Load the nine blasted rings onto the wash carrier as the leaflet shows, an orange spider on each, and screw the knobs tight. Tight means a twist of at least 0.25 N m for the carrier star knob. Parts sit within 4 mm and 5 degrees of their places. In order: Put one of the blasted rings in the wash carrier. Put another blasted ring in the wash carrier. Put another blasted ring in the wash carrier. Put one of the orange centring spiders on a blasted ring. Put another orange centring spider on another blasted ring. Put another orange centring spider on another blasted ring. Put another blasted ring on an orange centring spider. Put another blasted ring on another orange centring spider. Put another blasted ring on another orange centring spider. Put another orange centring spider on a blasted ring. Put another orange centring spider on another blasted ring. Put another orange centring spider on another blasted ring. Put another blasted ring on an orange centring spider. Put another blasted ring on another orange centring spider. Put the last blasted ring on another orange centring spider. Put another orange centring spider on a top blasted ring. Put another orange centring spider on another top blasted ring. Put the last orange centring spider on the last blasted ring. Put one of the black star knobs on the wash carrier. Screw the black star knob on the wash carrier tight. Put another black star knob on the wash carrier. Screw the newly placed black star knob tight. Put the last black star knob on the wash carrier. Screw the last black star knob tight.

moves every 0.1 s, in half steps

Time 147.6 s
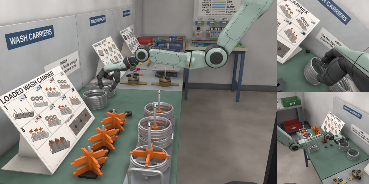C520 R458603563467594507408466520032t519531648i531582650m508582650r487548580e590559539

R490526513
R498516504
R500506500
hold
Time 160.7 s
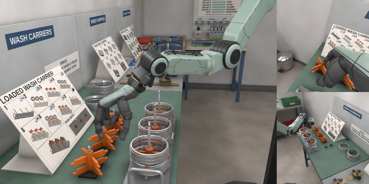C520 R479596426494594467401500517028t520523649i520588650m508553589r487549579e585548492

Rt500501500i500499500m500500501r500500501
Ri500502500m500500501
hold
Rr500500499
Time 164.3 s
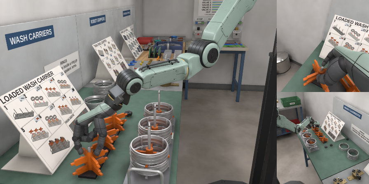C520 R459612430494594466401500517019t520530649i520584650m508552590r487548579e564547495

Rt500504500i500497500
Rt500504500i500497500
Ri500497500
Rt499504500i500496500
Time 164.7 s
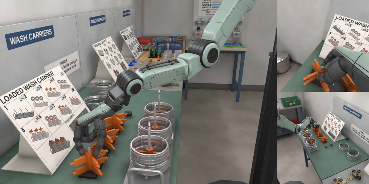C520 R459612430494594466401500517014t520534649i520581650m508552590r487548579e564547495

Rt499504500
Rt499499500i500496500
Rt500498500i500496501
hold
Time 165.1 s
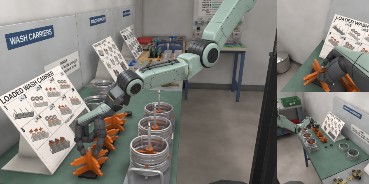C520 R459612430494594466401500517012t519534649i521577651m508552590r487548579e564547495

Ri500495500
Ri501493500
Ri501493500
Rt501506499i501495499m500500499
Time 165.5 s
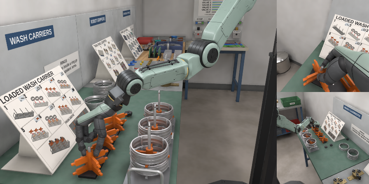C520 R459612430494594466401500517011t519532649i521572651m508552590r487548579e564547495

Rt501511497i501491496m500500496r500500497
Rt501516496i502488495r500500496
Rt501514496m500500496
Rt501514497i502487496m500500496r500500497
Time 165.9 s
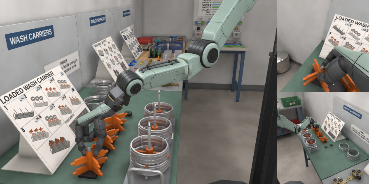C520 R459612430494594466401500517008t519535648i521572650m508553585r487549576e564547495

Rm500500496r500500497
Rt501509498i501490497m500500496r500500497
Rt501506499i501494498m500500496r500501497
R502498499m500500496r500501497
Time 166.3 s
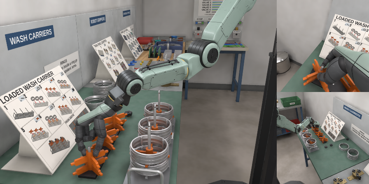C520 R459612430494594466401500517009t519535649i521573650m508553580r487549572e564547495

Ri501493498m500501497
Rr500501498
hold
hold
R500492500
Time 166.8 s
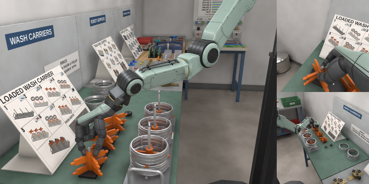C520 R459612430494594466401500517009t519535649i521573650m508554578r487550569e565547495

R500484500
R502472499
R502458499
R502442499i501492498m500499501r500500501
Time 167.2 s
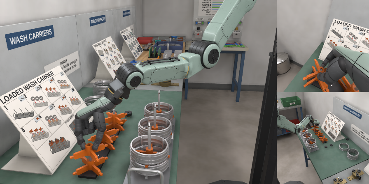C520 R459605430494594466402500517009t519535649i521573650m508554578r487550569e565548495

R507430500500496500500t501508498i501490497m500499500r500501500
R529426498500486500500t501509498m500500499r500501499
R550426500502478499500t501512497i502488496m500501498
R566434501502470499500t501513497i502487496r500500498
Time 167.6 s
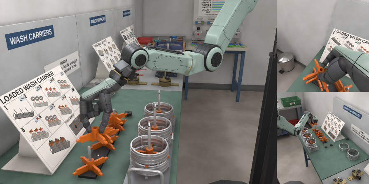C520 R467588429497594466400499506009t519535649i521572650m508554577r487551569e569551497

R572442499499464498500
R574452499499464498500i502487496m500500499
R576458498500464497500t502513496
R576464498500462497500
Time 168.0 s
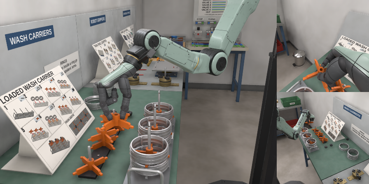C520 R484578429506594467402499479009t520535649i521572650m508554576r487551567e576557502

R576466498500462497500
R577472499500464497500
R576480498499464498500
R566490498499468498500
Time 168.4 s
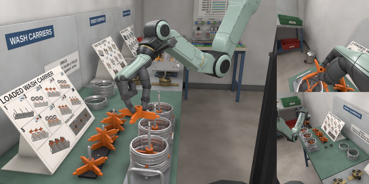C520 R501573428514594469411499454009t520535648i521572650m508554576r487551567e581560505

R554502499500474497500
R534510499500482497500
R516514498500490497500
R504510499
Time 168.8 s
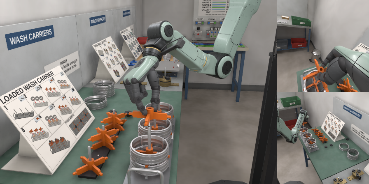C520 R508575428519594472417500444009t520535648i521572650m508554576r487551567e583562507

hold
hold
hold
R501500502
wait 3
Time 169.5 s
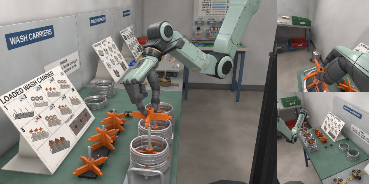C520 R508575428519594472417500444009t520535648i521572650m508554576r487551567e583562507

R497506500500496500500
R496514501502494499500
R497516502
R498518501
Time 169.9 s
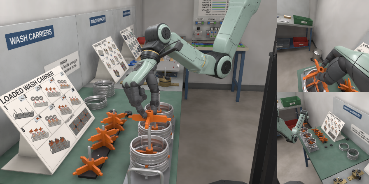C520 R507577428521594473419501442009t520535648i521572650m508554576r487551567e583562507

R500524500
R500534500
R501550502
R500562500
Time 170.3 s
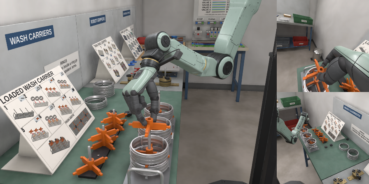C520 R507585428521594473419501442009t520535648i521572650m508554576r487551567e585563508

R500562500
R501552502
R501538502
R500528500
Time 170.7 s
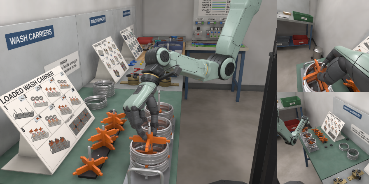C520 R507597428521594473419501442009t520535648i521572650m508554576r487551567e588565510

R500518500
R501510502
R500504500
hold
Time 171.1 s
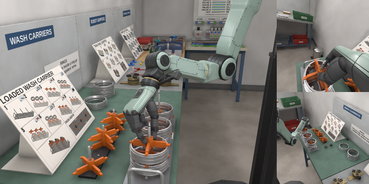C520 R507600428521594473419501442009t520535648i521572650m508554576r487551567e588565511

R500500500
hold
Rt501510498i502490497
Rt500503499i500497499
R500498500t500499500i500501500
hold
Rt500499500i500501500
hold
Rt500497500i499503500
Rt500493500i499508500m500499503r500499503
Rt500493500i499510500m500497505r500498507
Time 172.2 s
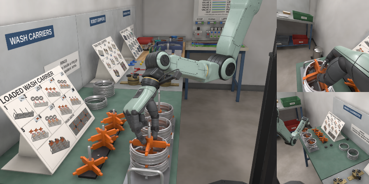C520 R507600428520594473419501442016t519530649i520577650m508554576r487551568e588565511

Rt500496500m500499509r500497508
Rm500500507r500498507
Rt500502500m500500504r500500505
R500488500t500498500i499503499m500500503r500500504
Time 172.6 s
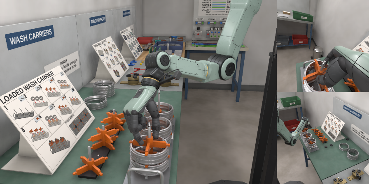C520 R507600428520594473419501442023t519527649i520585650m508552585r487548577e588565511

R500474503t500497500i499504499
R495462506500502500500i500503500m499500503r500500501
R485458514500508500500m499500503
R466468531500518500500
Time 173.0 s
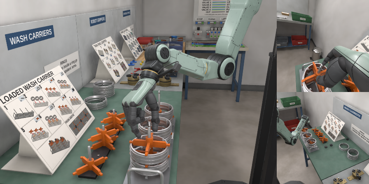C520 R506592430519594472417501444027t519524649i520589650m508552588r487548579e587564510

R449482549500530500500m500501501
R441494557500534500500
R437504560500536500500
R437512560500538500500
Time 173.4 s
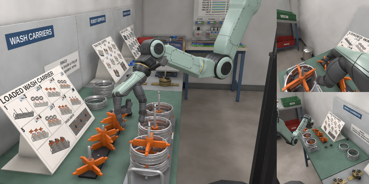C520 R493590442512594468406501466028t519524649i520589650m508552589r487548579e585564513

R437516560501536502500
R436520558501536502500
R438526557501538502500
R438530557501536502500
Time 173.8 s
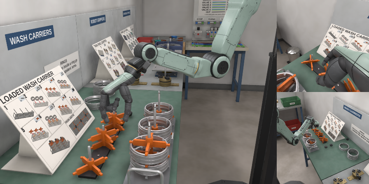C520 R479595455503594466400501494028t519524649i520589650m508553589r487548579e583564515

R441534555501534502500
R452538546501530502500
R465540534501522502500
R479532518501512502500
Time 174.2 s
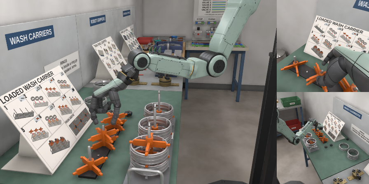C520 R467603465496594466401501515028t519524649i520589650m508553589r487548579e580562515

R492522506500506503500
R498510501
hold
R500500500
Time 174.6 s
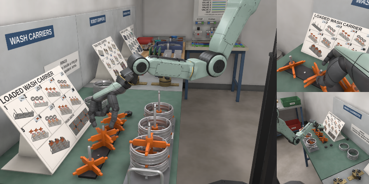C520 R466606466494594466402500518028t519524649i520589650m508553589r487548579e580563516

hold
hold
hold
R500510500t500503500i499497500
R500520500t500505500i500495500
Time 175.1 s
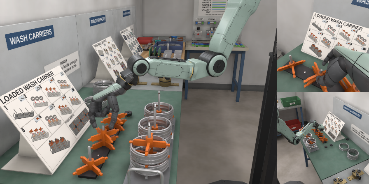C520 R466607466494594466402500518026t519525649i520588650m508553589r487548579e580563516

R501524502i500495500
R500522500t500504500i501494500
R500518500t500503500i500494500
R500512500t500503500i500494500
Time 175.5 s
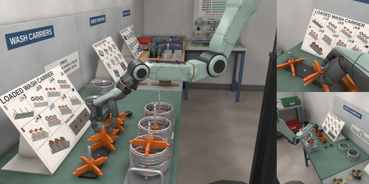C520 R466612466494594466402500518018t520530649i520581650m508553589r487548579e580563516

Rt500504500i500494500
Rt500504500i501494500
Rt500504500i501494500
Rt500504500i501494500
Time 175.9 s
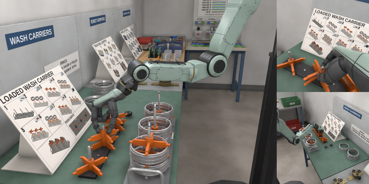C520 R466612466494594466402500518011t520534649i521575651m508553589r487548579e580563516

Rt500501500i500498500
Rt500505499i500494498m500500499r500500499
Rt501510497i502490496m500500496r500500496
Rt501513497i502487496
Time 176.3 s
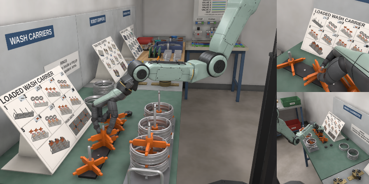C520 R466612466494594466402500518009t520535649i521573650m508553587r487548577e580563516

Rt501512497i502488496m500500496r500500496
Rt501513497i502487497m500500496r500500497
Ri502487496m500500496r500500497
R500494500m500500496r500501497
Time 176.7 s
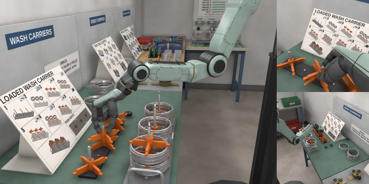C520 R466612466494594466402500518009t520535649i521572650m508553582r487548573e580563516

R500484500
R500470500m500500496r500501497
R502456499
R503440500i502488496m500500497r500501497
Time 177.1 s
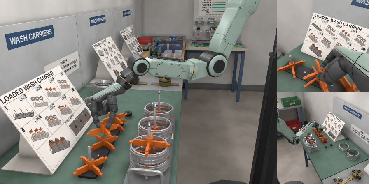C520 R466605466493594466402500518008t520535649i521573650m508553578r487550570e580563516

R507428500502496499500m500501497
R529424498502486499500
R552426499500476500500r500502499
R567434499500468500500
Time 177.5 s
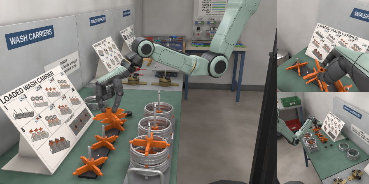C520 R474588466497594466400499506009t520535649i521572650m508554576r487551568e582564516

R574444499500464497500
R577452499500462497500
R576460498499462498500
R574464499499464498500
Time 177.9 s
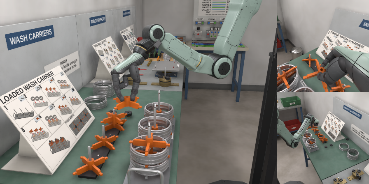C520 R492578465506594467402499478009t520535649i521572650m508554575r487552567e588566520

R576468498500464497500
R576474498500462497500
R573482497500462497500
R564492499499468498500
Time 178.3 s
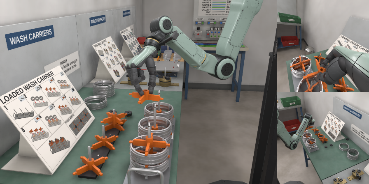C520 R508573465515594470412499453009t520535649i521572650m508554575r487552567e592568522

R554502499498474497500
R534510499500482497500
R514514499500492497500
R504510499
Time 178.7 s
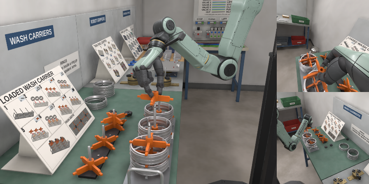C520 R515575465519594472417500444009t520535649i521572650m508554575r487552567e595569523

hold
R500500500
hold
hold
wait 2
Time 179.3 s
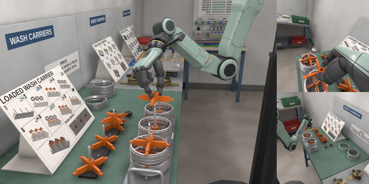C520 R515575465519594472417500444009t520535649i521572650m508554575r487552567e595569524

R499502498500492500500
R499504498500488500500
R497508500500490500500
R500514500502492499500
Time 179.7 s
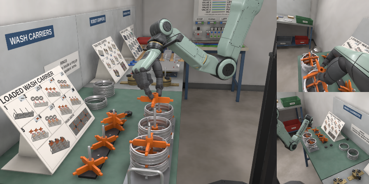C520 R515576464521594473421500438009t520535649i521572650m508554575r487552567e594569523

R500516500
R500518500500498500500
R500528500
R500540500
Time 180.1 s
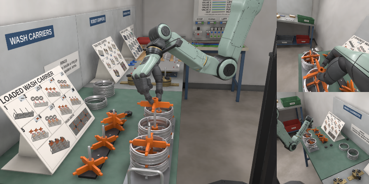C520 R515582464522594474422501437009t520535649i521572650m508554575r487552567e595569524

R500554500
R500562500
R501556502
R501544502
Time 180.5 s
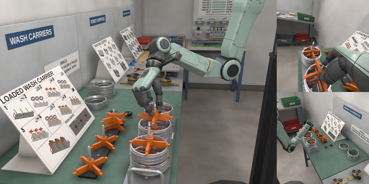C520 R515594464522594474422501437009t520535649i521572650m508554575r487552567e600570525

R500532500
R500524500
R500516500
R500508500
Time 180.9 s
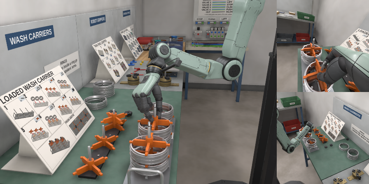C520 R515599464522594474422501437009t520535649i521572650m508554575r487552567e601571526

R500504500
hold
R502502499
hold
Rt500510497i501491497
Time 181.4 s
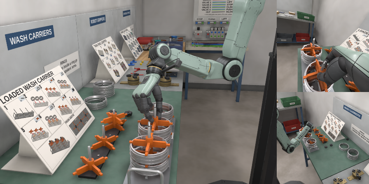C520 R515600464522594474422501437009t520535649i521572650m508554575r487552567e602571526

R500498500t500503499i500497499
Rt500499500i501500500
Ri500501500
R500498500t500499500
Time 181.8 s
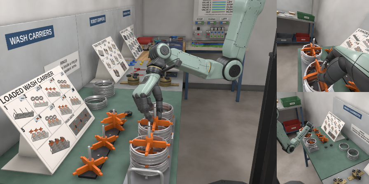C520 R515599464522594474422501437012t520533649i521574650m508554575r487552567e602571526

hold
Rt500497500i499502500
Rt500494500i499509500m500498503r500498503
Rt500493500i499510500m500499505r500497507
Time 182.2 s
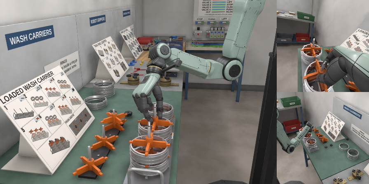C520 R515599464522594474422501437018t520529649i520580650m508553577r487551569e602571526

Rt500496500m500499509r500497508
Rt500499500m500500508r500498508
R500496500t500501500m500500504
R500486500t500498500i500503500m500500503r500500503
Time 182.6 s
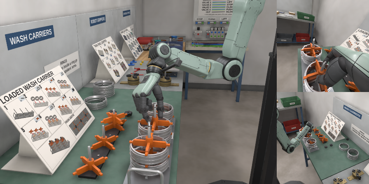C520 R515599464522594474422501437023t520527649i520585650m508552585r487548578e602571526

R498476501t500497500i500504500m500500503r500500502
R496466505500502500500
R490460513500508500500i499501500m500500503
R472468529500518500500
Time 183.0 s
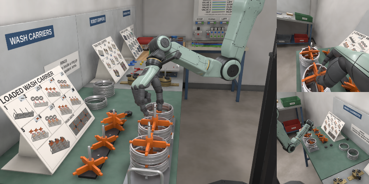C520 R513591466520594473419500441027t520524649i520589650m508552589r487548580e600570525

R454482542500526500500
R446494551500532500500
R443502553500534500500
R444508552500534500500
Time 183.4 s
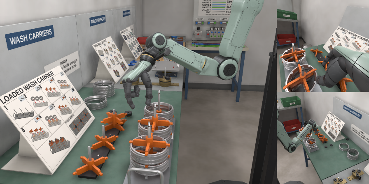C520 R500590477514594468407501462027t520524649i519589650m508552589r487548580e597570527

R444510552501534502500
R445516554501534502500
R447520553501534502500
R444524552501534502500
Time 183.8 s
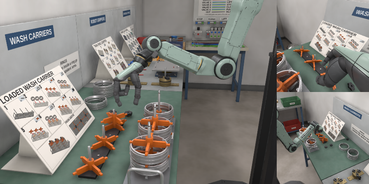C520 R488594489505594466401501487027t520524649i519589650m508552589r487548580e595569528

R445526549501534502500
R447530550501534502500
R452536546501532502500
R462538536501524502500
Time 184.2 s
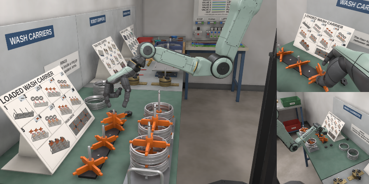C520 R476601500497594465401501511027t520524649i519589650m508552589r487548580e592568529

R474534525501516502500
R487526512501510502500
R495518504
R500508500
